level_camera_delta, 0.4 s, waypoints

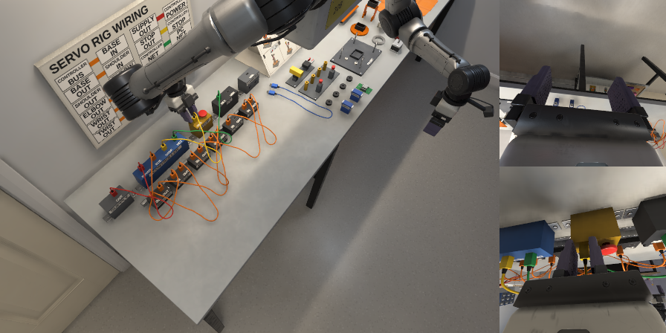R -211 899 747, 30 92 -24, 62 0 79, 22. L 594 816 660, 0 100 0, -61 0 -79, 94. Base. Camera 1760, 0 86 51, 100 0 0

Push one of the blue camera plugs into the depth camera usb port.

R515430499521489541500 L500500500 B500500500
